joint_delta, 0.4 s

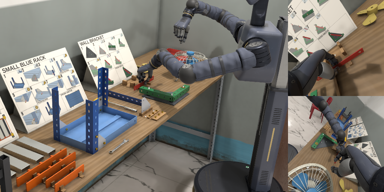R joints 97 76 -75 123 111 -70 -11, 411 -230 1053, 0 1 -100, 50 87 1, 7, tips 15 31 124, 15 63 125, 6 43 74, -10 40 66, -21 39 59. L joints 70 9 -82 78 41 -63 49, 608 -86 827, 3 -1 -100, -90 43 -3, 0, tips 16 -42 121, 23 -56 124, 6 -56 124, -10 -42 56, -22 -41 51. Torso joints 634. Base. Camera 464 2002 1638, 6 -92 -39, -99 -9 5

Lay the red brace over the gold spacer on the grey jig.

Rt500500500i500499500m500500500r500500500l500500500 L505501504505505492499500t500496499i500502499m500502500r499499499l500500500 B500500500
